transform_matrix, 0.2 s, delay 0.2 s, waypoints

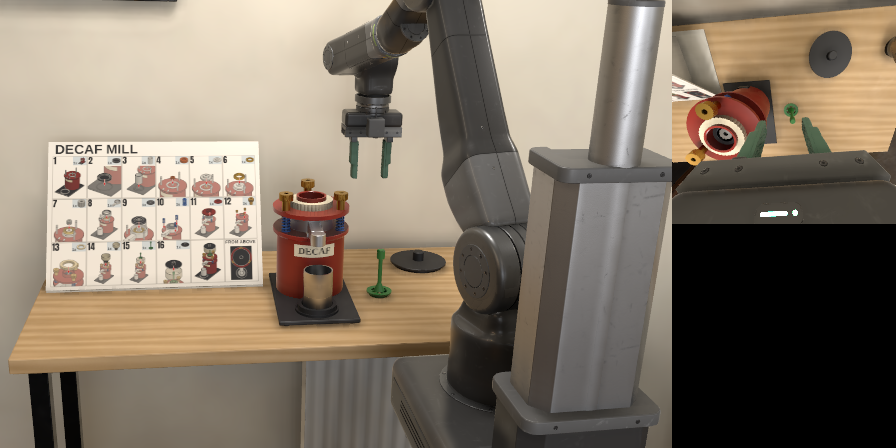R 614 73 237, -1 1 -100, -1 -100 -1, 50. Base. Camera -926 435 652, 93 -18 -32, -18 -98 3
matrix: 1.000 -0.010 -0.008 0.614 -0.009 -1.000 0.008 0.073 -0.008 -0.007 -1.000 0.237; gripper: 0.050
base: 0.000 0.000 0.000

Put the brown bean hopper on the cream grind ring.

matrix: 1.000 -0.011 -0.003 0.625 -0.011 -1.000 0.004 0.022 -0.003 -0.004 -1.000 0.225; gripper: 0.022
base: 0.000 0.000 -0.001
